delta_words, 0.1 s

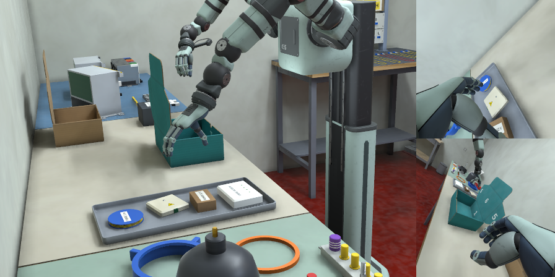R -96 335 1966, 8 95 -31, -34 -26 -90, 26, tips 12 20 105, 18 59 106, 4 58 106, -11 59 102. L -79 405 1243, 0 100 -1, 84 1 55, 81, tips 13 19 99, 18 -97 99, 3 -98 101, -11 -98 97. Base. Camera 537, -2 29 96, 100 5 0

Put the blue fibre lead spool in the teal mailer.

R right 1 tipaway 0 close 1t501501500i500499500m499500500r500500500 L left 3 near 42 ccw 17t500500500i500500500m500500500r500500500 B500500500
